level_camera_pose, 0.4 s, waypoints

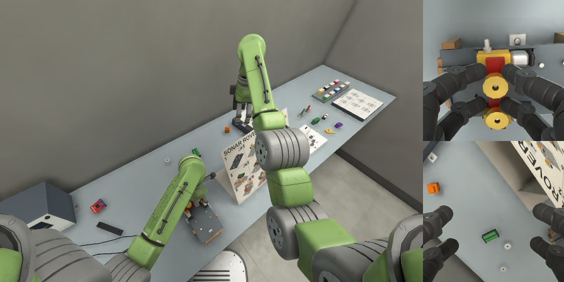R 120 473 514, 0 100 0, 1 0 -100, 74, tips 18 -45 146, 18 45 147, -18 45 147, -18 -45 147. L -62 707 248, 0 100 0, 52 0 -86, 13, tips 19 14 147, 18 -14 146, -18 -14 146, -18 14 146. Base. Head 0 52. Camera 1592, 0 79 62, 100 0 0
R530618378500600500501500400074t500500500i500500500m500500500r500500500 L484677312500600500552500414013t500500500i500500500m500500500r500500500 B500500500 E500500

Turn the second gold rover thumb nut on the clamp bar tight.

L485677312500600500598500480013t500500499i500500499
